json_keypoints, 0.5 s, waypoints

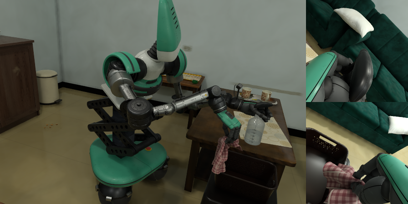R 660 -24 670, 1 0 -100, 100 9 1, 0, tips 18 49 121, 23 60 128, 3 47 123, -12 47 121, -28 49 109. L 727 283 708, 92 -34 -21, -34 -94 6, 20, tips 13 -28 123, 22 -67 125, 3 -59 124, -13 -59 121, -27 -76 109. Base. Camera 955 -939 1183, -58 72 -38, 76 65 8
{"right": {"points": [659.4, -25.0, 789.6, 650.3, -25.3, 669.5, 670.3, -23.6, 669.7], "thumb": [17.7, 48.9, 120.8], "index": [22.7, 60.2, 127.8], "middle": [3.0, 46.9, 123.2], "ring": [-12.3, 47.3, 121.1], "little": [-28.0, 48.7, 109.2]}, "left": {"points": [616.7, 323.8, 732.7, 719.8, 263.8, 709.0, 733.4, 301.4, 706.7], "thumb": [13.2, -27.6, 123.3], "index": [21.7, -66.6, 125.0], "middle": [3.4, -58.7, 124.1], "ring": [-12.6, -59.0, 121.3], "little": [-27.3, -76.2, 109.1]}, "base": [0.0, 0.0, 0.000]}

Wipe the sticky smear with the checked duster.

{"right": {"points": [638.8, -95.8, 800.6, 629.8, -98.6, 680.6, 649.0, -92.7, 680.7], "thumb": [20.7, 76.6, 103.8], "index": [18.7, 29.1, 113.8], "middle": [5.3, 41.3, 119.3], "ring": [-12.3, 47.2, 121.1], "little": [-27.9, 48.7, 109.3]}, "left": {"points": [674.2, 238.6, 734.2, 775.3, 178.0, 708.2, 785.4, 200.5, 707.0], "thumb": [13.7, -31.9, 122.9], "index": [21.6, -64.4, 124.7], "middle": [4.4, -54.7, 122.1], "ring": [-13.0, -59.1, 121.4], "little": [-26.3, -75.2, 109.1]}}
